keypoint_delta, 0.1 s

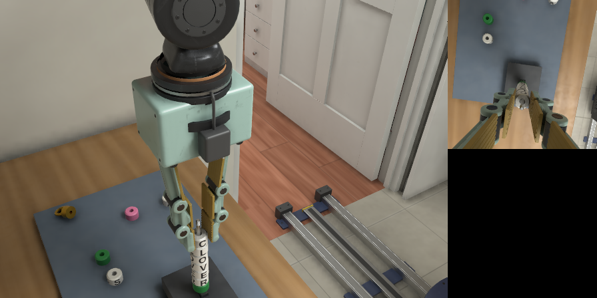R -35 500 461, 0 100 0, 87 0 50, 25. Base. Camera 1526, 0 61 79, 100 0 0

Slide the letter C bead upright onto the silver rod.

R500500500486500492514500508
